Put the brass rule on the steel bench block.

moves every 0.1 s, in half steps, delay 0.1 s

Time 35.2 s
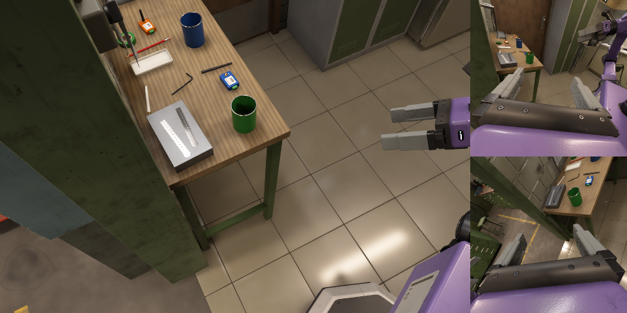C561 R562643340417550525547538580094e659672362 L514652254513514598599498488094e506710148

hold
B505500502
B517500507
B533500514
B547501520
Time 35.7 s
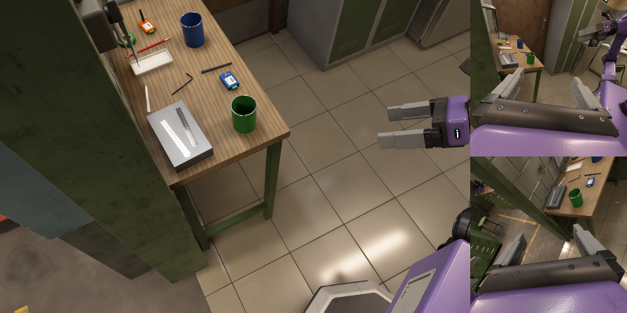C561 R557642343416550524546538580094e652672367 L510651256511514598599498489094e502710151

B556501524
B557501525
B552501522
B542501519
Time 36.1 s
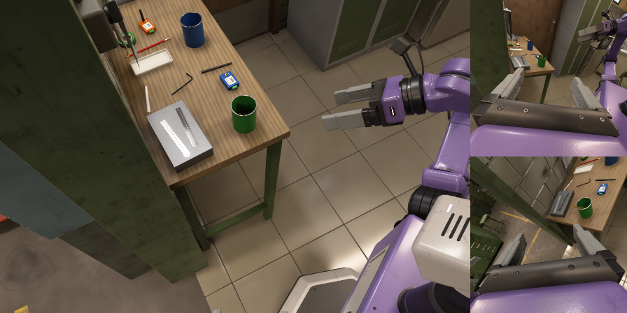C561 R535643353416550519541538583094e633672380 L493652264505514599600498495094e494710157

B527500511
hold
hold
hold
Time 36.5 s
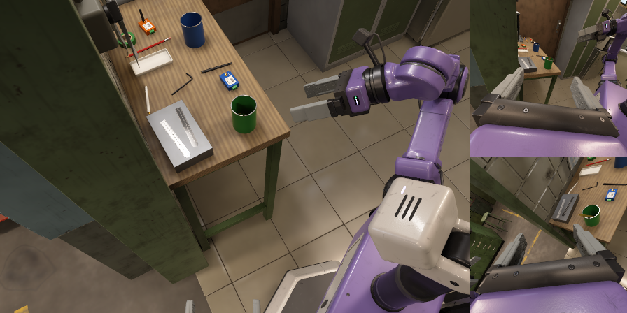C561 R525643357415550516539538584094e618672388 L485652267502514599600498498094e488710160

hold
hold
hold
hold
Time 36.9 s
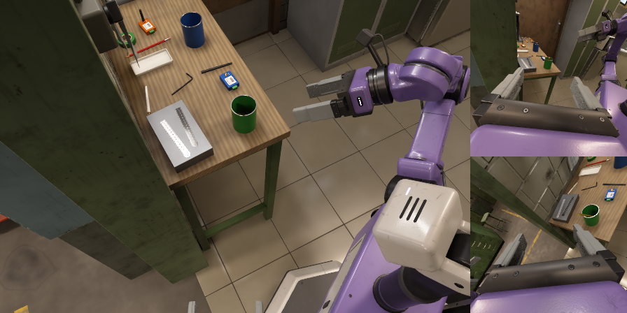C561 R525643357415550516539538584094e618672388 L485652267502514599600498498094e488710160

hold
hold
R494504505497502498460
R489510512490504493460
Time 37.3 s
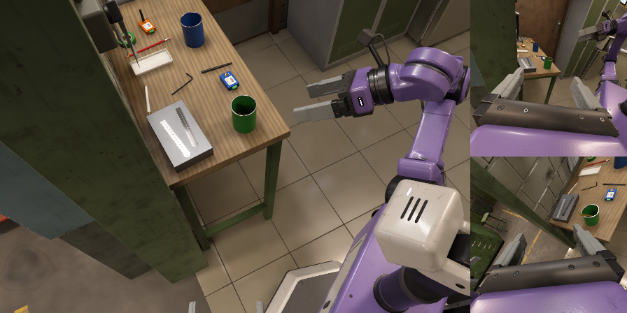C561 R525643357415550516539538584089e618672388 L485652267502514599600498498094e488710160

R479522524482510484460
R467532538472516477487
R453546552464524468500
R443554562456530462500
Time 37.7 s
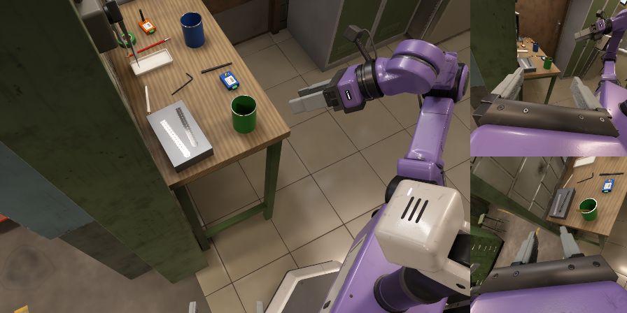C561 R521646361420559515547543577045e616671389 L485652267502514599600498498094e488710160

R436562569454536455500
R434566575452542451500
R434568575456546449500
R434568575458550449500
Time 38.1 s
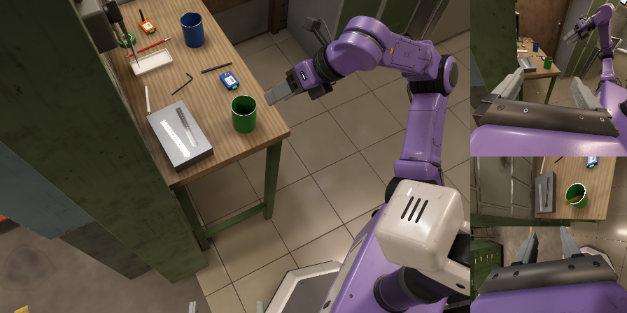C561 R512656372440579511571546554045e607666389 L485652267502514599600498498094e488710160

R438570573464552448500
R439572572467554448500
R444574568472554447500
R449576562477554448500
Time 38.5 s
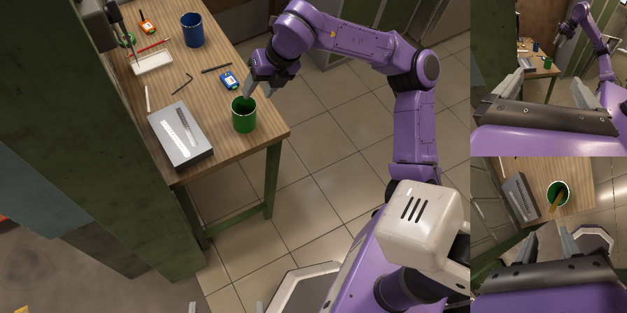C561 R500669385472596504595527518045e589657387 L485652267502514599600498498094e488710160

R460574550483548452500
R471568538489542462500
R482554524493530472500
R492540514496520482500
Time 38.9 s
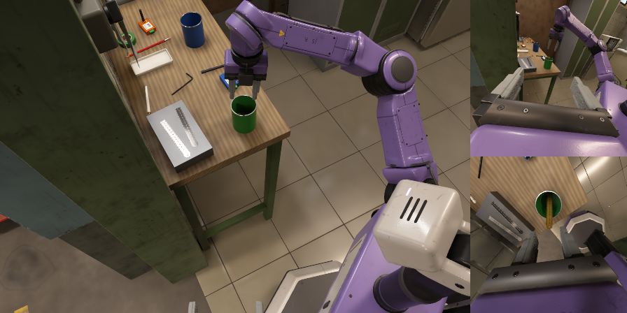C561 R495680392496600500600504492045e575655383 L485652267502514599600498498094e488710160

R498524506
hold
R500504500501502498500
hold
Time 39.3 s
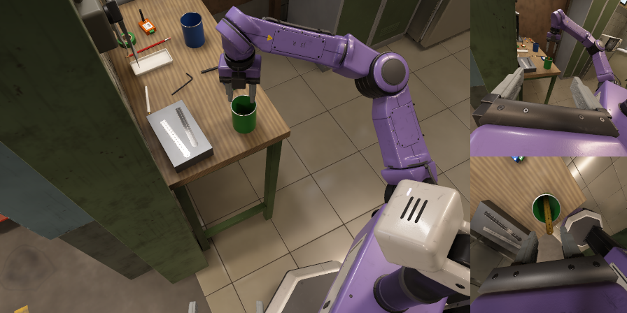C561 R494683393500600499599500488045e573656383 L485652267502514599600498498094e488710160

hold
hold
R500508500
R500518500
R502538501
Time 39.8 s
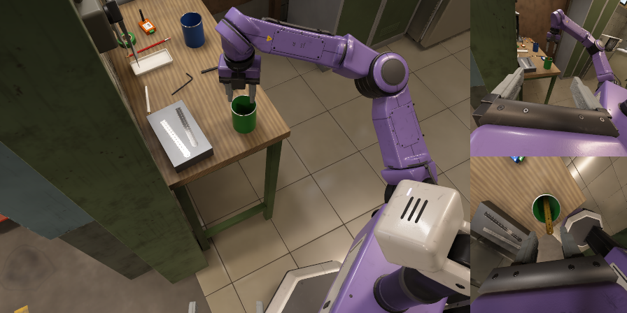C561 R494683393500600499599500488045e573656383 L485652267502514599600498498094e488710160

R502552501
R502558501
R500556500
R500544500
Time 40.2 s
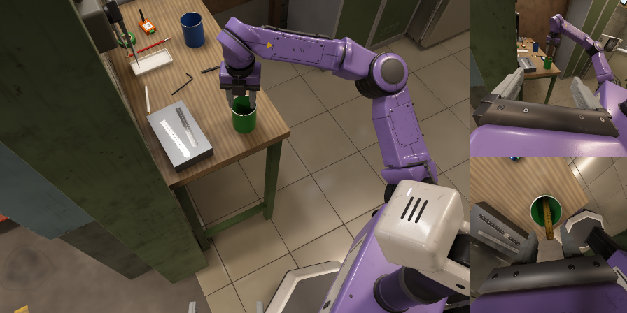C561 R495691393500600499599500488045e575660387 L485652267502514599600498498094e488710160

R500532500
R500518500
hold
hold
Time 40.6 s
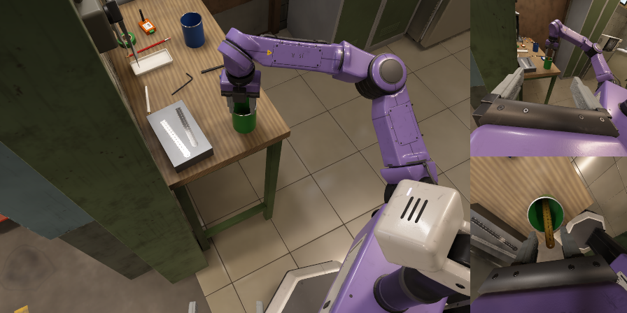C561 R495696393500600499599499488045e575662388 L485652267502514599600498498094e488710160

hold
R500500500498500499466
hold
hold
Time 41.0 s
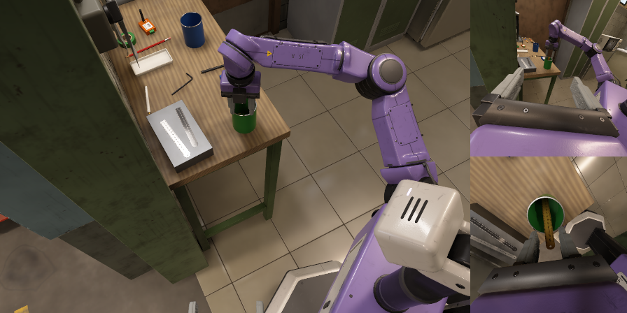C561 R495697393500600499599499488024e575662388 L485652267502514599600498498094e488710160

hold
hold
R500492497
R499482494
R498460489
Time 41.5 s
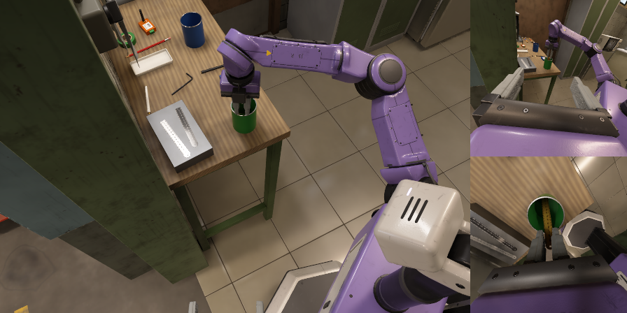C561 R494696393501600499599499488017e575662388 L485652267502514599600498498094e488710160

R499442484
R498422479
R498410476502500501500
R493402472503498502500
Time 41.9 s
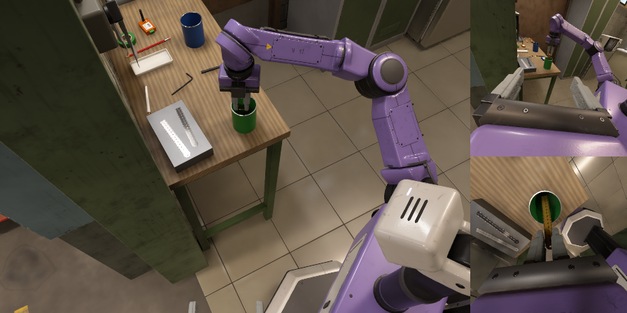C561 R494687391501600498599499488017e574658385 L485652267502514599600498498094e488710160

R486402469505494504500
R468422466513488510500
R450450467522480514500
R436484469530474517500
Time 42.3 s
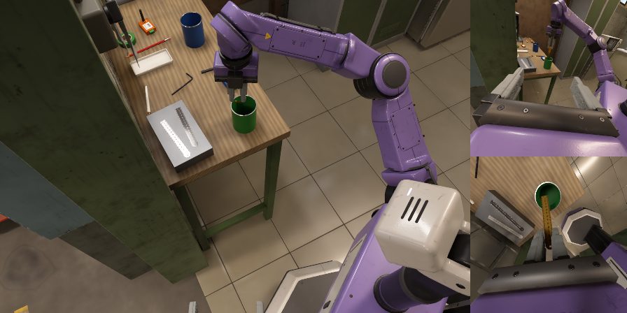C561 R490672385497600504600503493017e569650377 L485652267502514599600498498094e488710160

R429508474534472518500
R427522478535472516500
R427526478537472518500
R426528479538472516500
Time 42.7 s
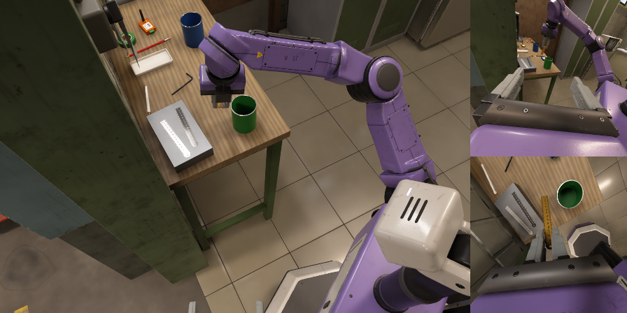C561 R480673382488597520599511508017e566650375 L485652267502514599600498498094e488710160

R427528478538472516500
R427528478539472514500
R427528478540472513500
R430530477540474510500
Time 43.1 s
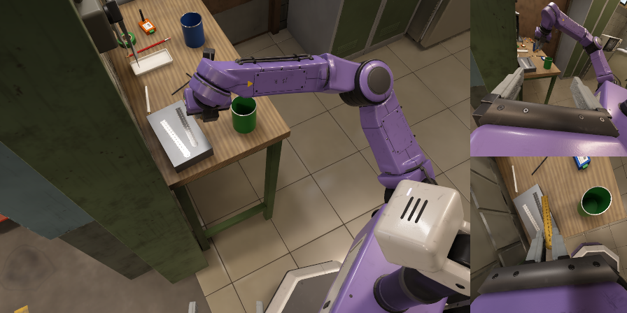C561 R467678378475589539595515528017e560652374 L485652267502514599600498498094e488710160

R430534477541474508500
R431542478541476508500
R433552480544476508500e460524490
R439566482542478507500
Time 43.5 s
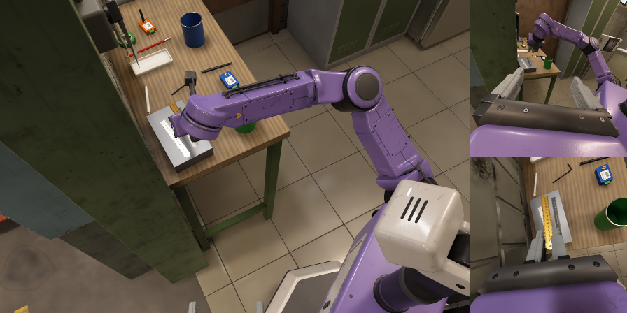C561 R457683375466579552590511542017e556653372 L485652267502514599600498498094e488710160

R445578484541480506500
R458586489535484504500
R472586491528488503500
R484568495519492502500
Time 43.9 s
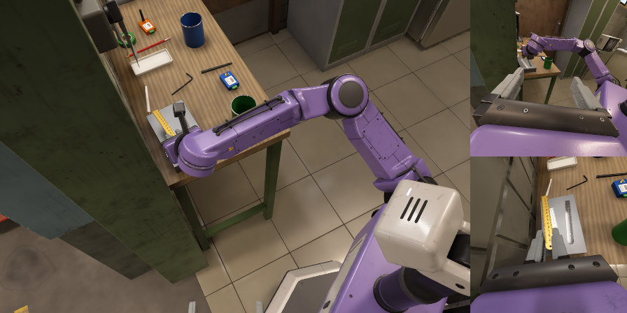C561 R448697373458564565585502553017e548659371 L485652267502514599600498498094e488710160

R492550497
R498528499
hold
hold
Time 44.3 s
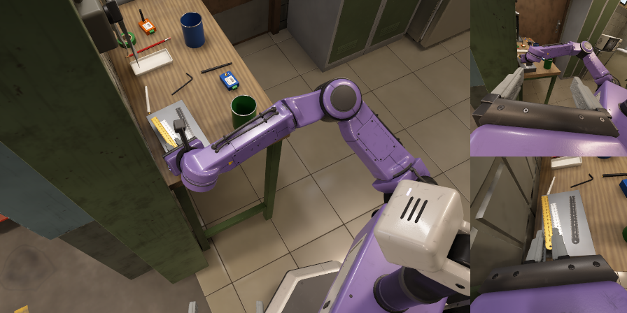C561 R447703372456561567584500555017e547661371 L485652267502514599600498498094e488710160

hold
R500508500500498500500
R501518498
R501532498502498501500
R501538498
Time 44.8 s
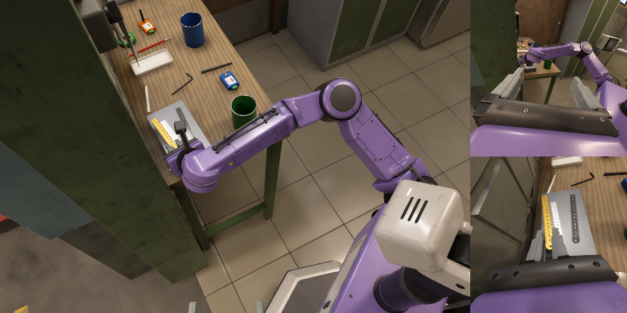C561 R447705372456561566583500555017e547661372 L485652267502514599600498498094e488710160

R501536498
R500526500
R500516500
hold
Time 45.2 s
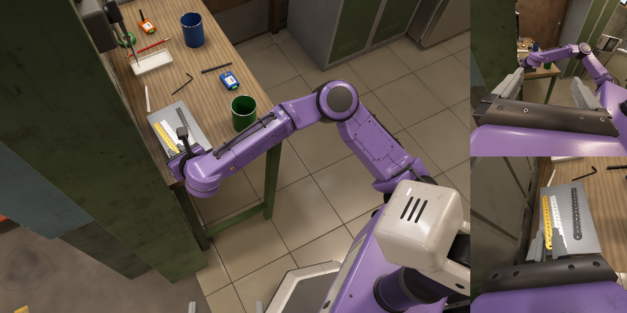C561 R447711372456560567583500555017e546664372 L485652267502514599600498498094e488710160

hold
hold
hold
R501500498500500500514
R501500498500500500510
